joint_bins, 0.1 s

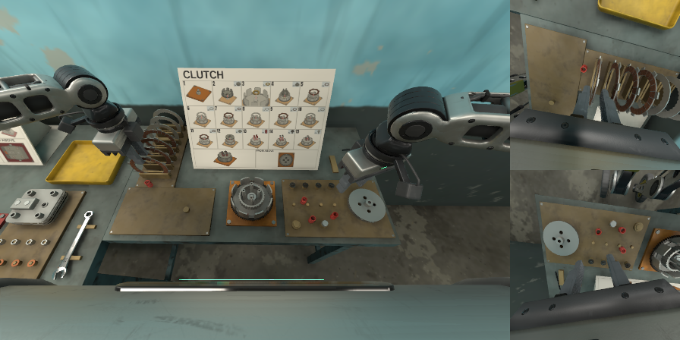R joints 86 64 -104 130 77 -78 48, 322 -230 133, 0 0 -100, -33 94 0, 42. L joints 79 64 -95 103 82 -77 -51, 422 317 112, 0 0 -100, 100 -1 0, 20. Torso joints 475. Base. Head 0 57. Camera 110 0 526, 54 0 -84, 0 -100 0

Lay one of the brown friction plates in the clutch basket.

128 128 128 128 128 128 128 98 128 128 128 128 128 128 128 45 128 128 128 128 128 128
